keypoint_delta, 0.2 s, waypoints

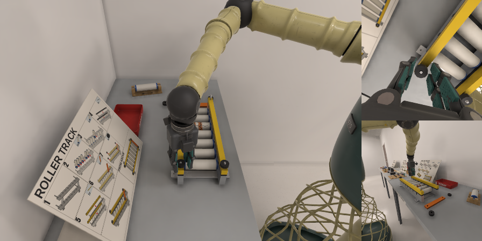R 11 559 475, -1 100 -1, 94 1 33, 36. Base. Camera 665, 1 63 77, 100 -2 0

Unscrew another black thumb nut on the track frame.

R500499500497501512503501489 B500500500
